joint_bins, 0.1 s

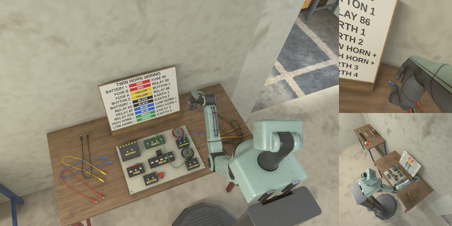R joints 11 23 95 7 -80 11, 720 -72 118, 7 21 -98, 95 -30 0, 9, tips 22 37 128, 23 77 131, 8 52 89, -14 48 79. Torso joints 676. Base. Camera -202 447 1574, 52 -21 -83, -34 -94 3

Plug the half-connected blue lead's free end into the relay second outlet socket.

134 131 110 141 144 126 20 128 128 128 128 128 128 128 128 128 128 128 128 128 128 128 128
